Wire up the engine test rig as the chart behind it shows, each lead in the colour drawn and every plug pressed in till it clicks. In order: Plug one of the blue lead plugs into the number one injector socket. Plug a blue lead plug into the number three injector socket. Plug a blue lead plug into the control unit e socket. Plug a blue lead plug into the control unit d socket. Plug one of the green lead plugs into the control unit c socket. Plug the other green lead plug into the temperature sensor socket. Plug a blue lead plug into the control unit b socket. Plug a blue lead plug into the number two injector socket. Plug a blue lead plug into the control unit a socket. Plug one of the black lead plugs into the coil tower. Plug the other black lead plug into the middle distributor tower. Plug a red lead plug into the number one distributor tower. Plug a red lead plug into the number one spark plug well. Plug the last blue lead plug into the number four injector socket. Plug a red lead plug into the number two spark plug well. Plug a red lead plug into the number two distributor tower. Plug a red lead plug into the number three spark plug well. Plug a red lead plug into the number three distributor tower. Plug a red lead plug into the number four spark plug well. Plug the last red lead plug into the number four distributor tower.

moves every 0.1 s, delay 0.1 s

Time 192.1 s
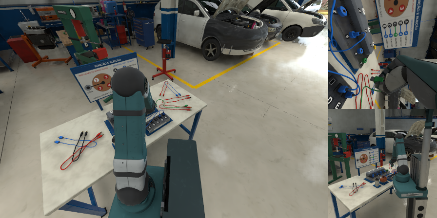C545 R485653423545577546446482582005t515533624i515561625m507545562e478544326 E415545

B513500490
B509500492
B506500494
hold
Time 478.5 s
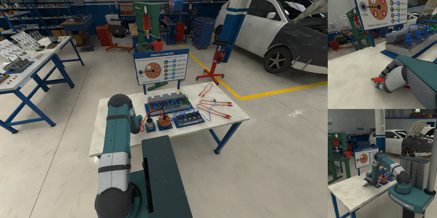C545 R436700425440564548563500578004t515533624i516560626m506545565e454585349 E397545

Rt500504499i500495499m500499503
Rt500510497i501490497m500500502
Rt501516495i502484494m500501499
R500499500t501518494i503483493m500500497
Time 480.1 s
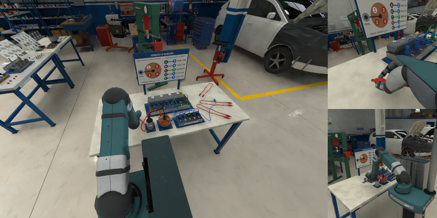C545 R437686424440564548563500578002t513534624i516558625m506545563e455573343 E397545

R511457516501493485500
R516455520500491480500
R517469520500490478500t504517494
R516481523500489478500
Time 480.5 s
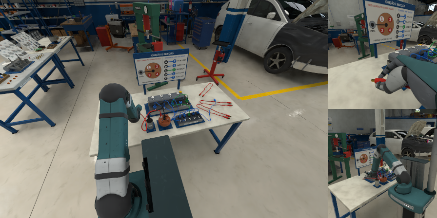C545 R441672431451575543554487583002t513534624i516558625m506545563e458563337 E397545

R516488523500489478500
R517491521499489478500
R517492521499489479500
R516492522499488479500
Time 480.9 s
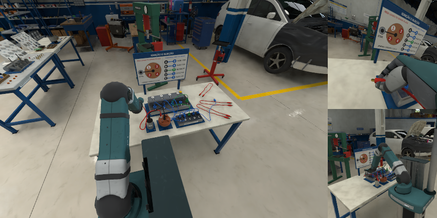C545 R449668439470588536534474591002t513534624i516558625m506545563e461563337 E397545

R516493521499488479500
R516493521499488479500
R516493521499488479500
R516494521499487479500
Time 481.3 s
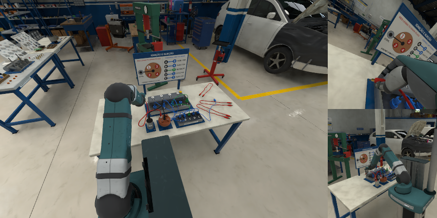C545 R456665448492595531509469595003t514534624i516558625m506545563e463566339 E397545

R516493520499487479500
R516494520498487480500
R516494520498487480500
R516495521498487480500
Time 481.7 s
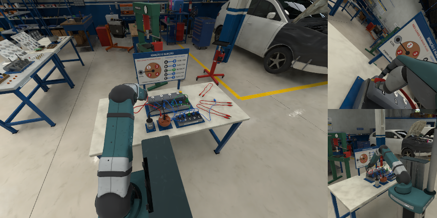C545 R464663456514595529483473595003t514534624i516558625m506545563e465570342 E397545

R516495520498487480500
R516497520498486480500
R516499520498486480500
R515502518498487482500
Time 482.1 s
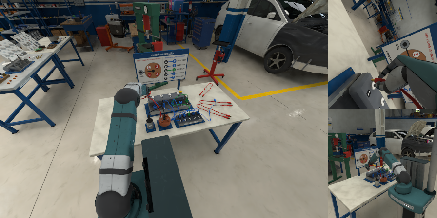C545 R471661465534589531458485590003t514534624i516558625m506545563e466578346 E397545

R512503515499489485500
R507502509500493491500
hold
hold
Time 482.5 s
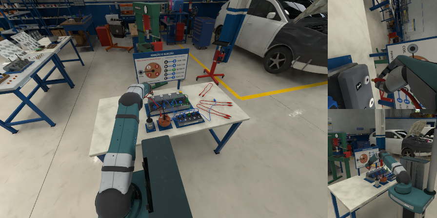C545 R476662470545582535445495584003t514534624i516558625m506545563e467583348 E397545

hold
hold
hold
hold
hold
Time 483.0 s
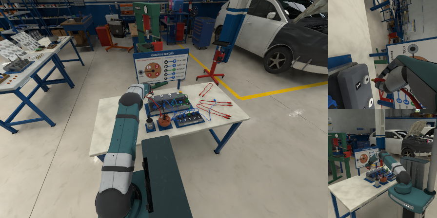C545 R476662470545582535445495584003t514534624i516558625m506545563e467583348 E397545

hold
hold
hold
hold
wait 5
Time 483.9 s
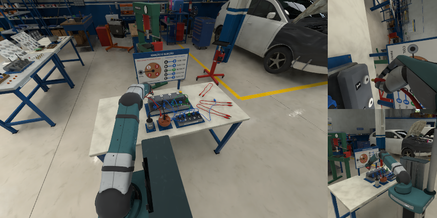C545 R476662470545582535445494584003t514534624i516558625m506545563e467583348 E397545

hold
hold
hold
hold
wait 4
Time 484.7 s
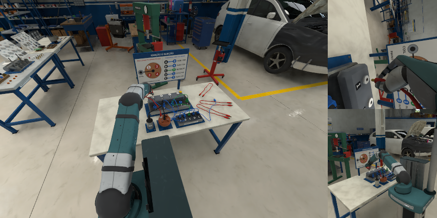C545 R476662470545582535445494584003t514534624i516558625m506545563e467583348 E397545

hold
hold
hold
hold
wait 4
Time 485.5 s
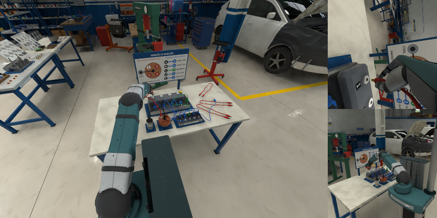C545 R476662470545582535445494584003t514534624i516558625m506545563e467583348 E397545

hold
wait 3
R500504499
R500507499
R500508499
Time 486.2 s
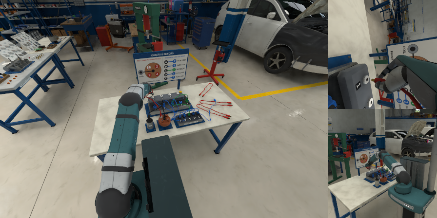C545 R476663470545582535445495584003t514534624i516558625m506545563e467583349 E397545

R500506499
R500505499
R500504500
R500504500
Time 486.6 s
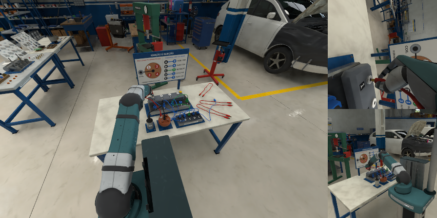C545 R476665470545582535445495584003t514534624i516558625m506545563e467584349 E397545

R500505500
R500505500
R500505500
hold
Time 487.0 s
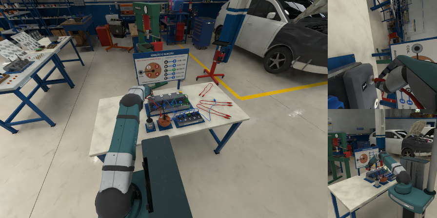C545 R476667470545582535445494584003t514534624i516558625m506545563e467585349 E397545

hold
hold
R499502502495498499500t503525490i504477490
R499503504492497497500t504531487i505472486
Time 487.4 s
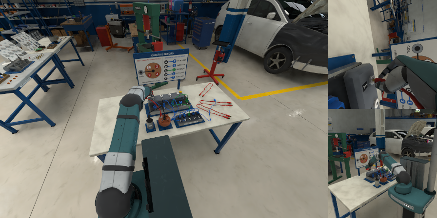C545 R476667470546582534445497583002t514534624i516558625m506545563e467586350 E397545

R499505503t504531486i505471485
R499506501t505531486i505471485
R500508499499500500500
R500509499
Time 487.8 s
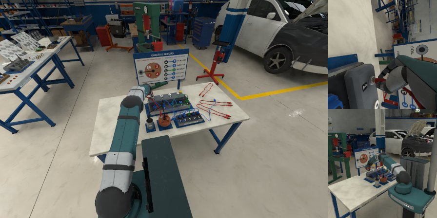C545 R475668471547583531443501582001t512535624i517558625m506545563e467589351 E397545

R501510500
R501511500
R501513499
R501515499t509530486
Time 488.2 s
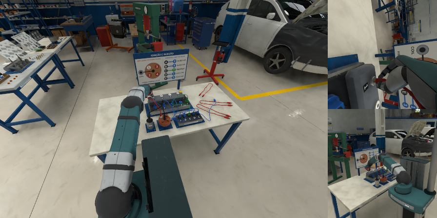C545 R475669471547583531443501582001t510535624i517557625m506545563e467590352 E397545

R501517499
R501518499
hold
R501516500
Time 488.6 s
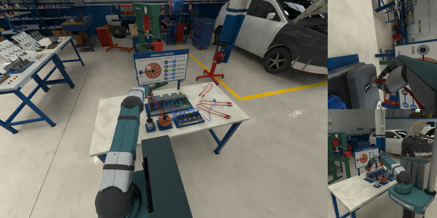C545 R475670471547583532443500582001t509535623i517557624m506545563e467590352 E397545

hold
hold
R501508500499500500500t505516495i502485494
R500502500500500500500t500501500i500500501
R500501500t500498500i500502500
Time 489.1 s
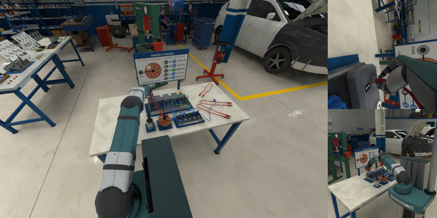C545 R475670470546582532443500582002t508534623i516557625m506545563e467589351 E397545

Rt500497500i500504500
Rt500497499i500504499
R500500500i500503500
R499496500i500501500
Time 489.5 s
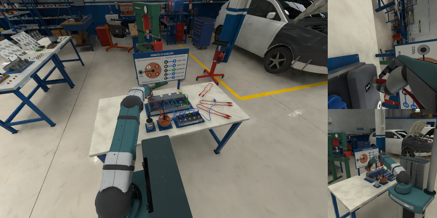C545 R475670470547583532443500582008t508530623i517562624m506545563e467589350 E397545

R498491499t503498501i500501501m500500502
R495479496500499500500t505499501i499502500m500500504
R492467494t505499501i499502500m500499504
R492458494500499500500t504500501i499502500m500499507
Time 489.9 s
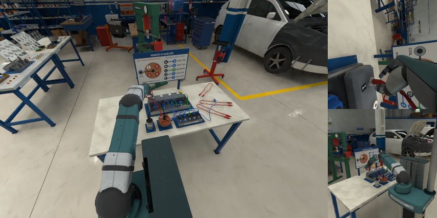C545 R473662469546582533442500582010t512529624i516564625m506544566e466583348 E397545

R494460495m500500505
R497474498m500501504
Rm500500502
Rm500500502
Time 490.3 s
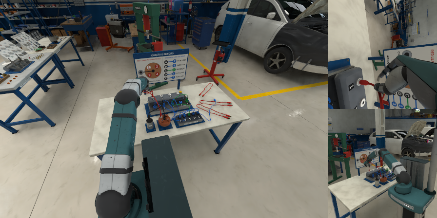C545 R471651468546583533442500581011t515529624i516565625m506544572e465576346 E397545

R500501500500500500500m500500502
Rm500500502
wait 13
Rt501499500i500501500
Rt500493501i500510502m499500508
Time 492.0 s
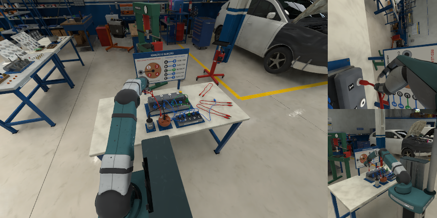C545 R471651468546583533442500581011t515529625i516565625m506544574e465576345 E397545

Rt500479502i501520502m498506527
Rt500468500i504530500m498531545
Rt501467497i506527498m498553540
Ri506518498m501549522
